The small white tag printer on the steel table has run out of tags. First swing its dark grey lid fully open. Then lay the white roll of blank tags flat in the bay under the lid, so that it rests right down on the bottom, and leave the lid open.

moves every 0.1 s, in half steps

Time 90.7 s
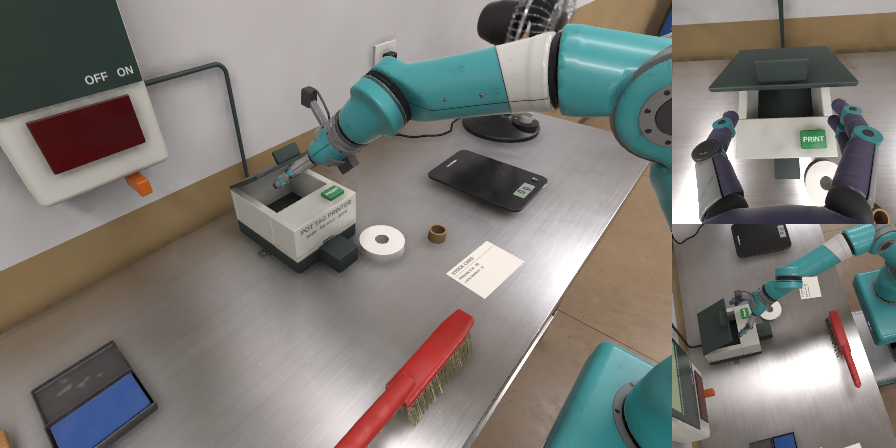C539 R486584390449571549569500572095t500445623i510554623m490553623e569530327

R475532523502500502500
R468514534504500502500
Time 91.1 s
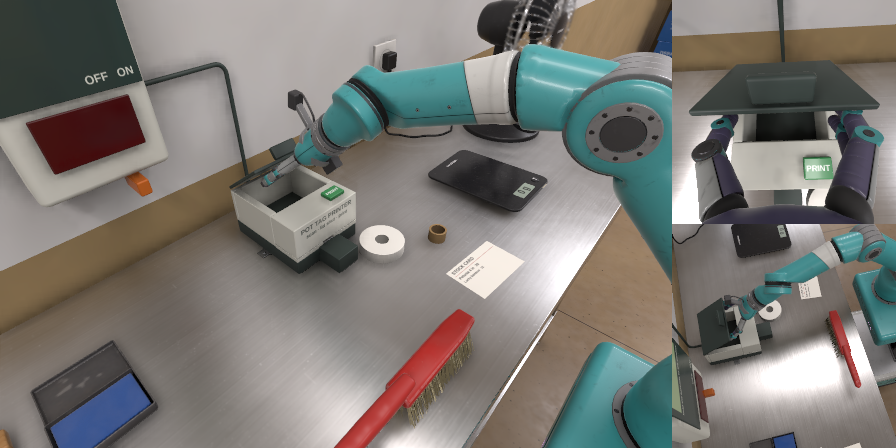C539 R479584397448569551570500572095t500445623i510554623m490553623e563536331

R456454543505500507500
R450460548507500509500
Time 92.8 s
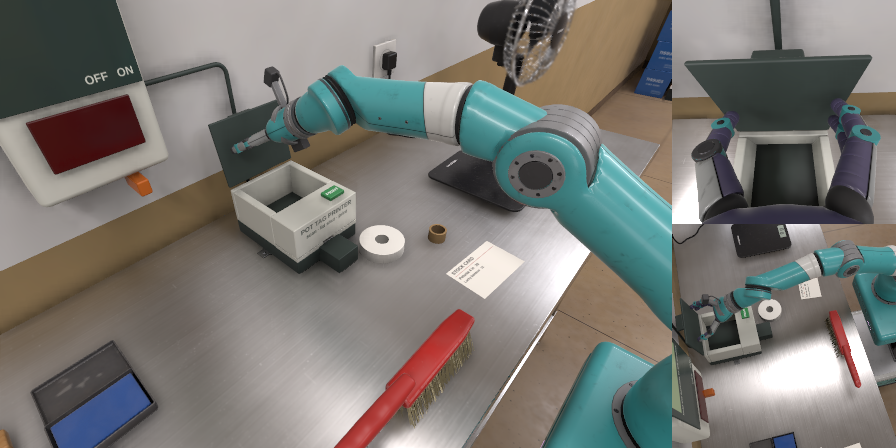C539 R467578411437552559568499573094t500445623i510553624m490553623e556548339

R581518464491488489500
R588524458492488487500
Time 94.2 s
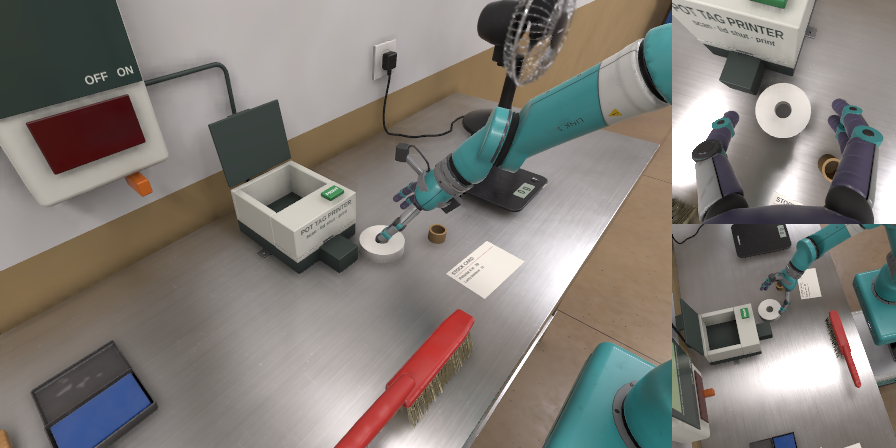C539 R524604383443578526542500591094t500445623i510554623m490554623e588522325

R511512493
R506504497498500498500
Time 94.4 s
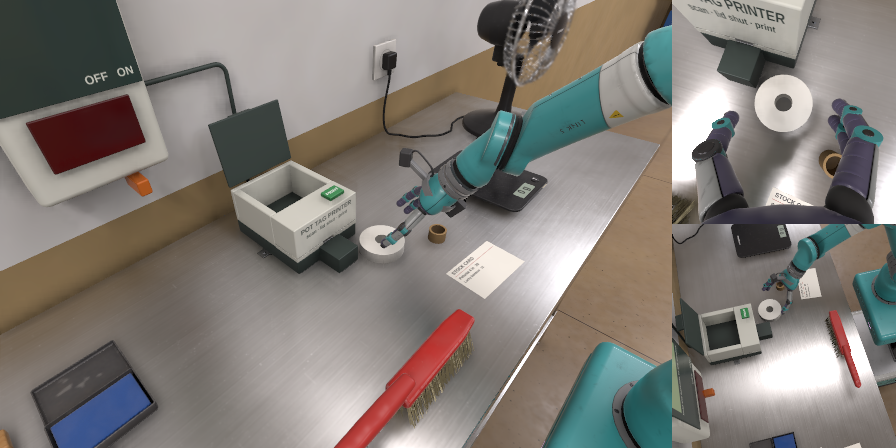C539 R525606382443578525541500591094t500445623i510554623m490554623e588522325

hold
hold
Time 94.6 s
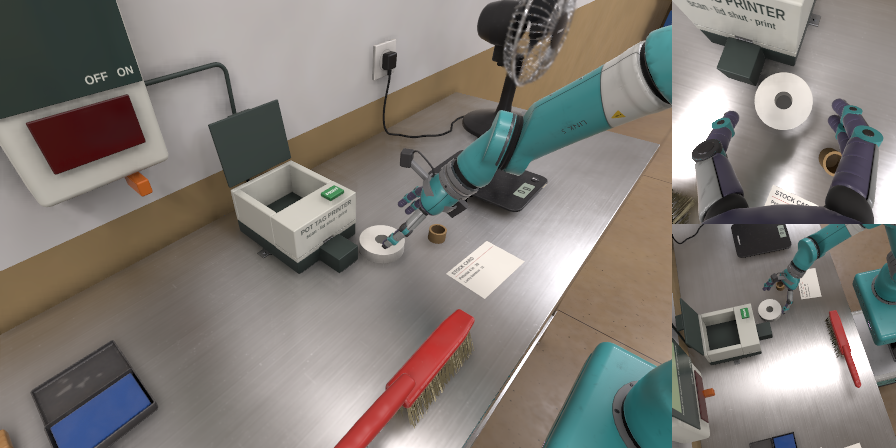C539 R526606382444579525541500591094t500445623i510554623m490554623e588522325

hold
R496506502
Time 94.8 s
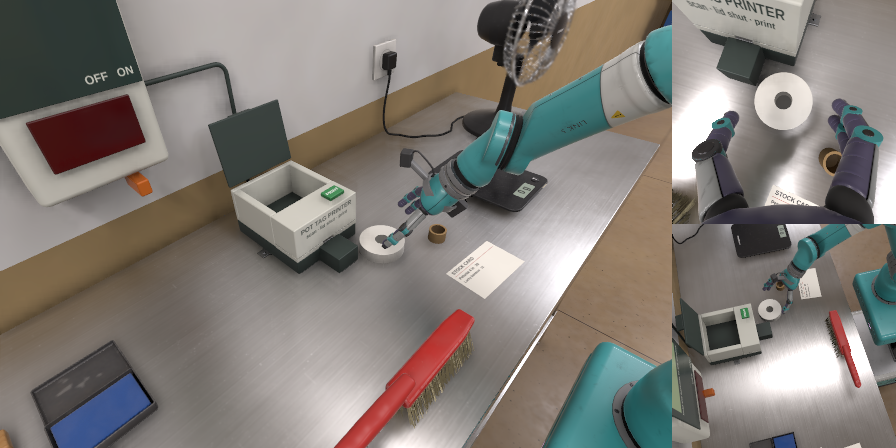C539 R526606382444579525541500591094t500445623i510554623m490554623e588522325

R494514503
R489526505
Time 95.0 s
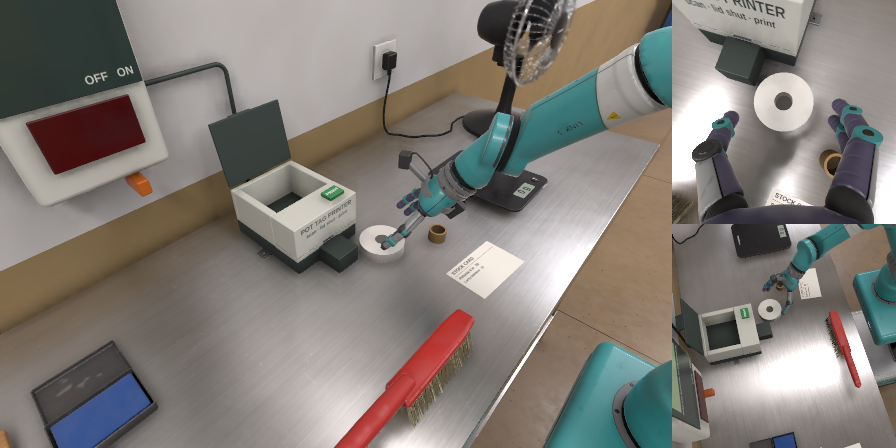C539 R525607382444579525541500591094t500445623i510554623m490554623e588522326

R485538506t500501500i500499500
R481542508t500505501i500496501m500497501
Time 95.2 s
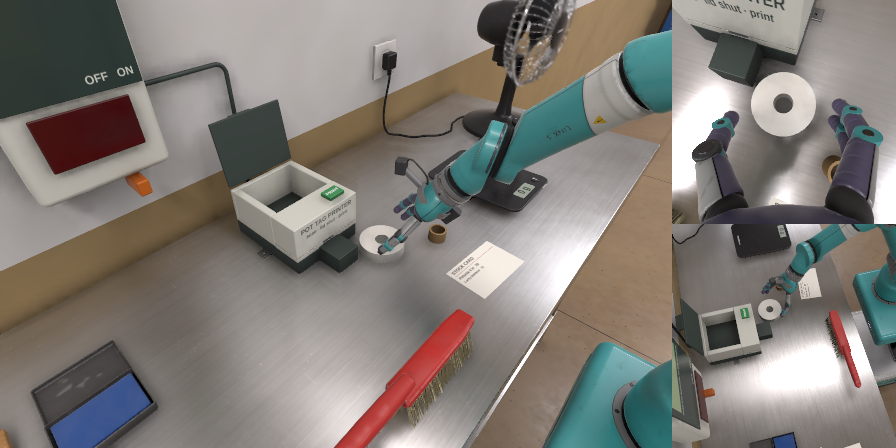C539 R523611383444579525541500591094t500446623i510554623m490554623e585524329

R481542508t500503500i500497500m500497500
R487532505t500510500i500489500m500489500
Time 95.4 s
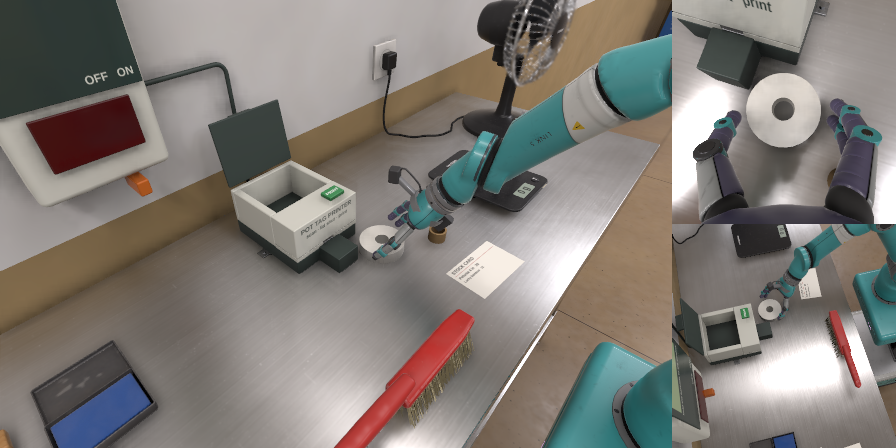C539 R521615384444579525541500591089t500448623i510552624m490552624e583526332

R494520503t500507500i500497500m500497500
R496508502t500502500i500498500m500499500
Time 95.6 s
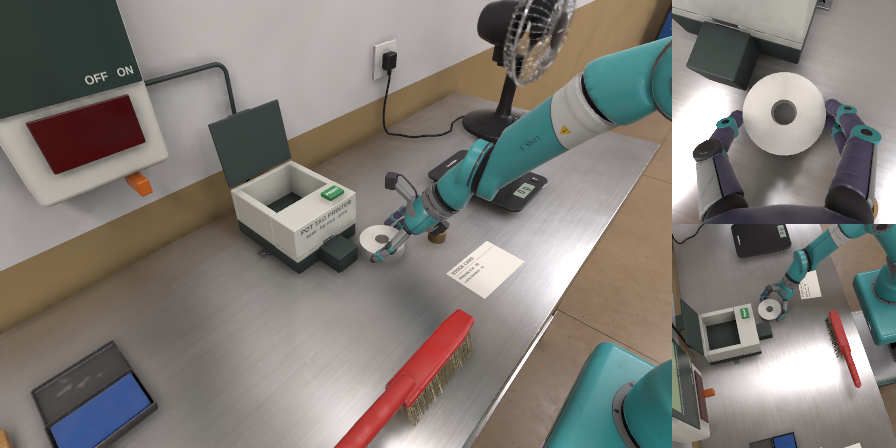C539 R521618384444579525541500591080t500453623i510547623m490547624e581527333

Rt500505501i500496501m500498501
Rt500508501i500492501m500493501
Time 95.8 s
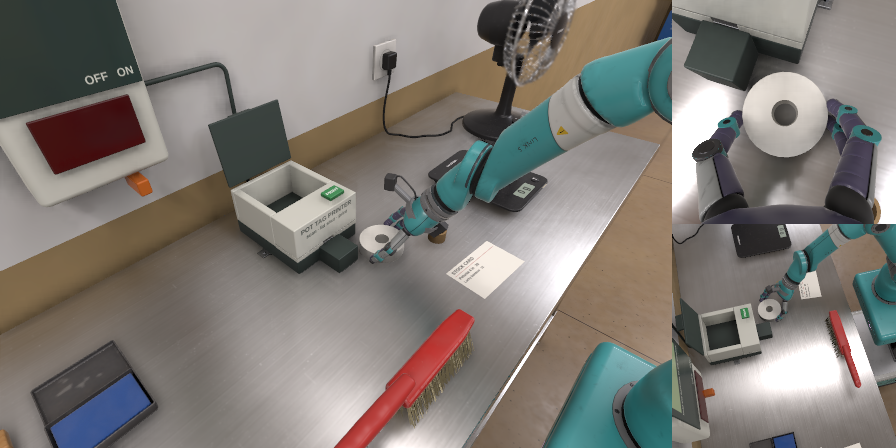C539 R520618384444579525541500591081t500453623i510548623m490548624e581527333

Rt500509501
R500500500t500511500i500490500m500491500
hold
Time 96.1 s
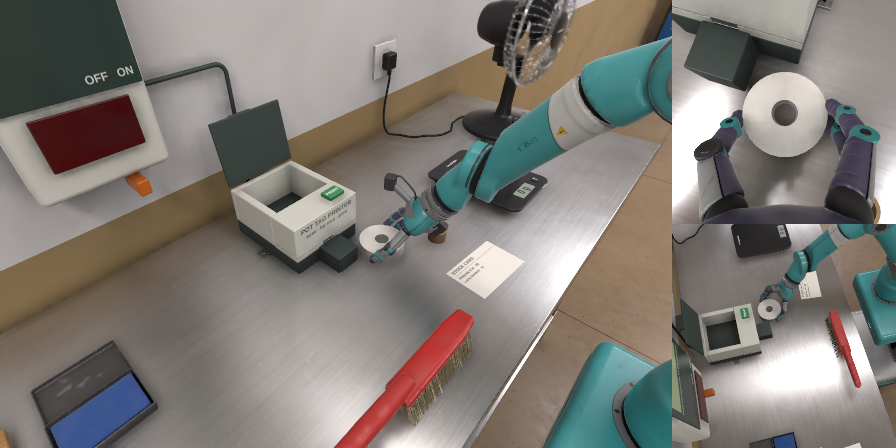C539 R520618384444579525541500591078t500454623i510547624m490546624e581527333

R500498500i500490500
R500488500
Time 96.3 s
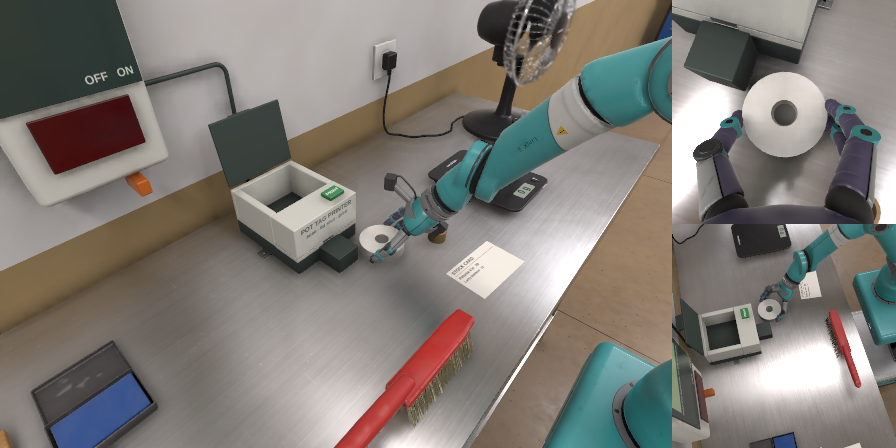C539 R520618384444579525541500591078t500454623i510546623m490546624e581527333

R500472500500502500500t500511500
R500446500500506500500
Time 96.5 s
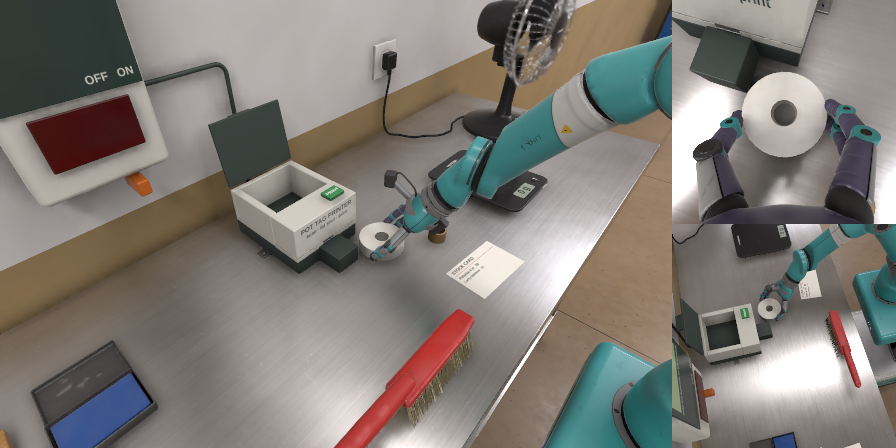C539 R520614384444579525542500591078t500454623i510546623m490545624e583525330

R498422500500508500500
R498404500500510500500
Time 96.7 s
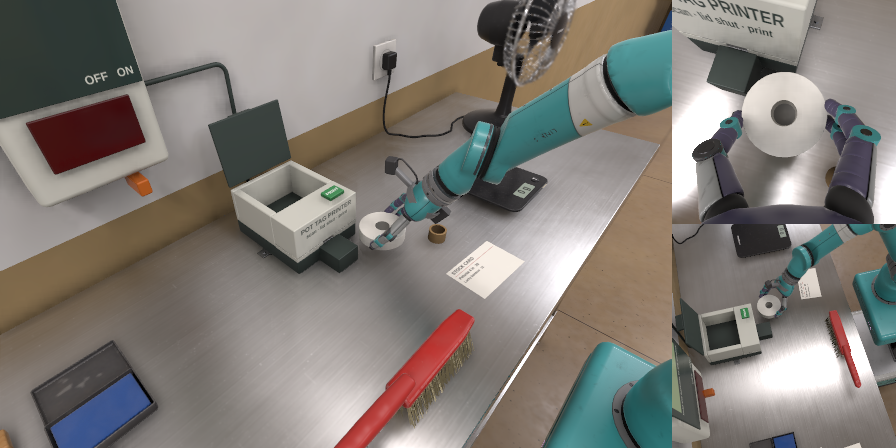C539 R520608384445579527544500590078t500454623i510546623m490545624e585524328

R496396502500512500500
R481402508500514500500
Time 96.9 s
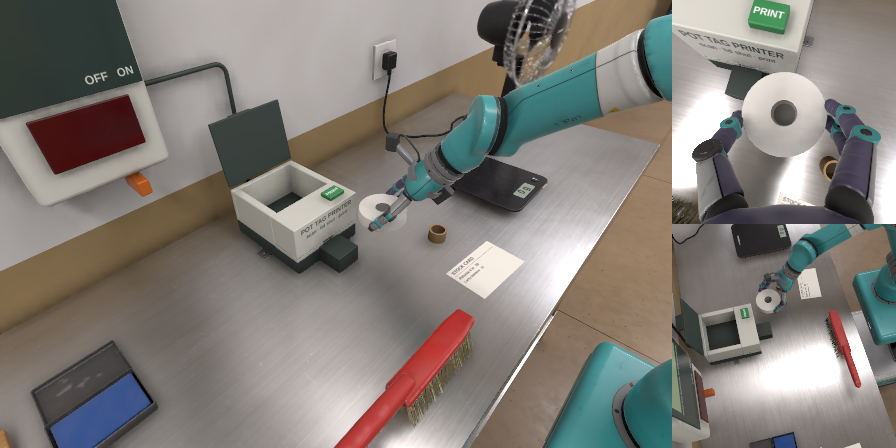C539 R520597384446579529547500588078t500454623i510546623m490545624e588521323

R460418515500514500500
R434444526500514500500
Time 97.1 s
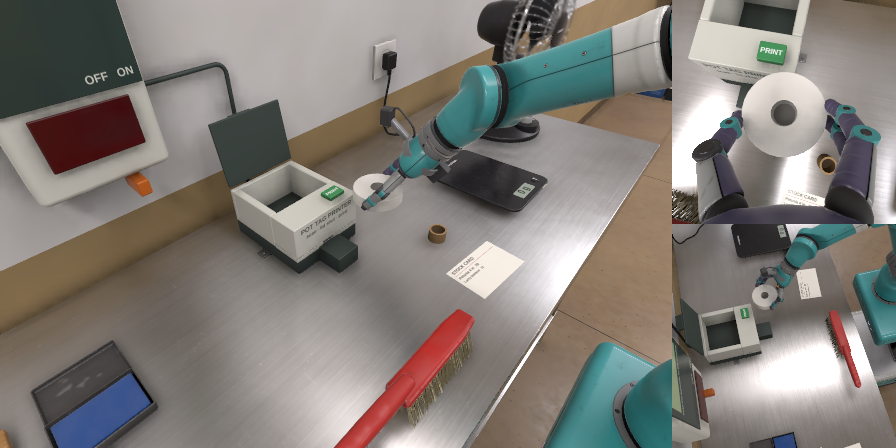C539 R516588386447579532552500586078t500454623i510546623m490545624e587521322

R415468534500516500500
R403486537500516500500
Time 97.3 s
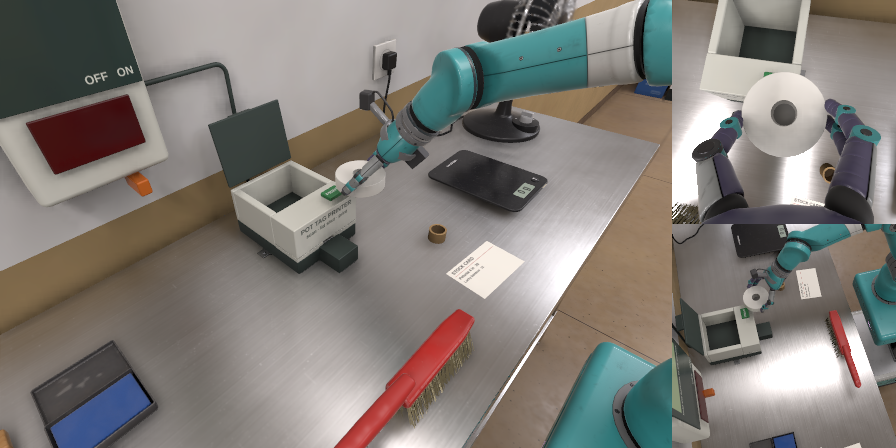C539 R508584389450579534556500583078t500454623i510546623m490545624e582523325

R399496538502514502500
R399502538502514502500
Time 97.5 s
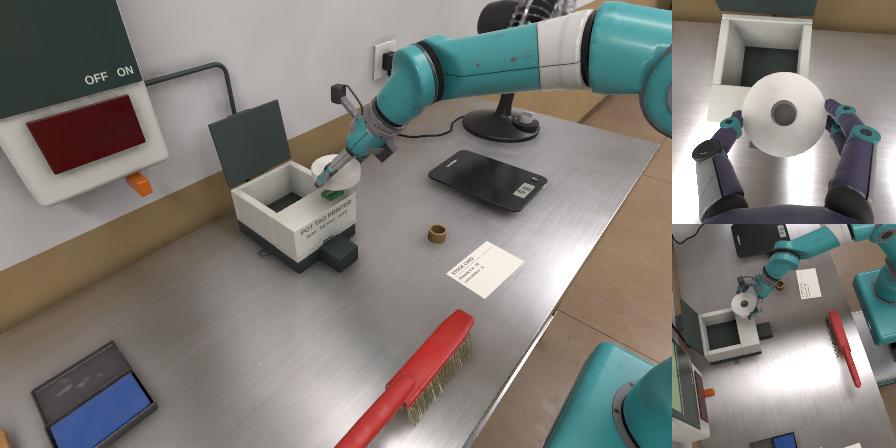C539 R497584393452579537561500579078t500453623i510546623m490545624e574528330

R399506538502514502500
R407516535500514502500
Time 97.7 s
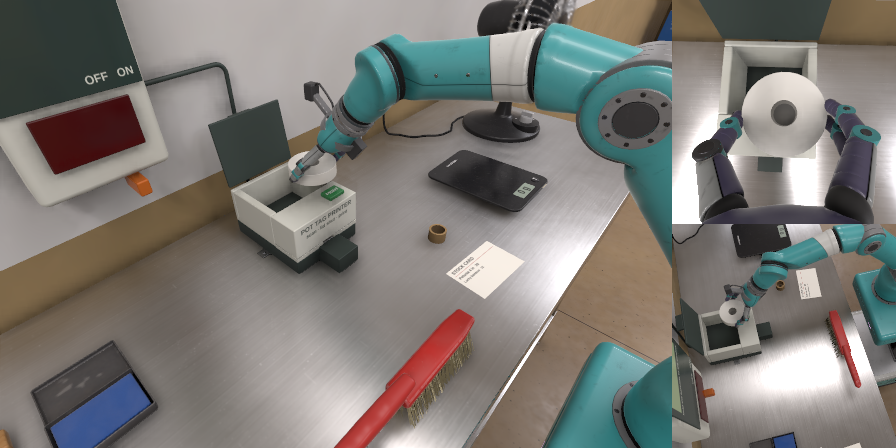C539 R487584397454579540565500576078t500453623i510546623m490545624e565536334

R418524530500512502500
R443524523502508502500
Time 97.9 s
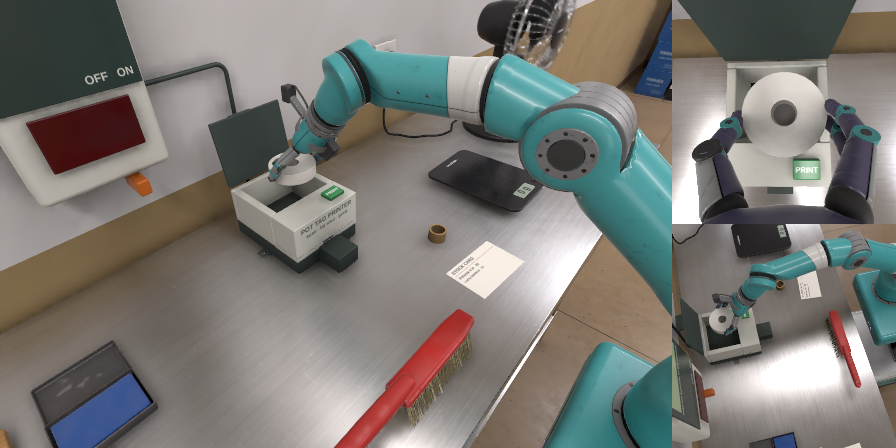C539 R478586400455579541568501573078t500453623i510546623m490545624e557547338

R466520514
R485508506
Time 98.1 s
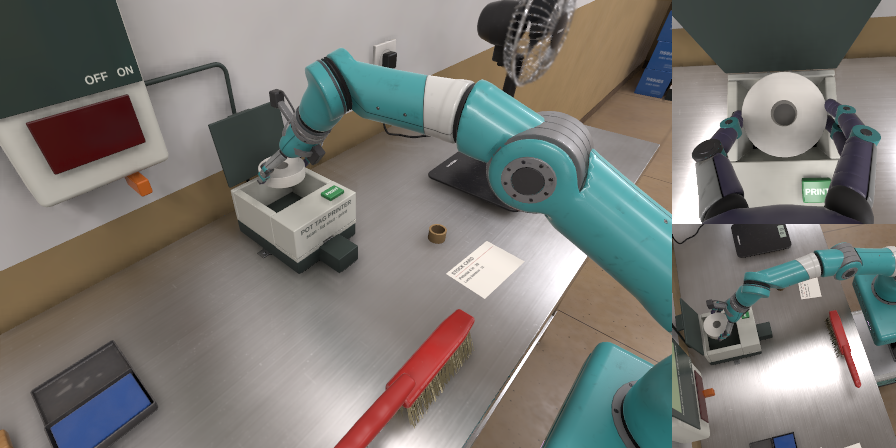C539 R475589402456579542570500572078t500453623i510546623m490545624e553553340

R494502501
R498500500500500500500
